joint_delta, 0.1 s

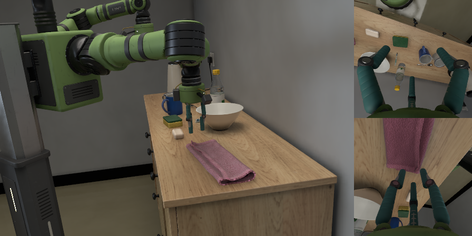R joints 45 97 -58 135 85 -78 -55, 298 -366 882, 0 0 -100, -100 -8 0, 37. L joints 114 9 -93 73 -67 98 -115, 486 -7 1090, 0 0 -100, 0 100 0, 102. Torso joints 692. Camera -516 -938 1197, 76 60 -27, 60 -80 -8

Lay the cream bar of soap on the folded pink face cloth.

R545458572503564397600509 L500499500498500500499500
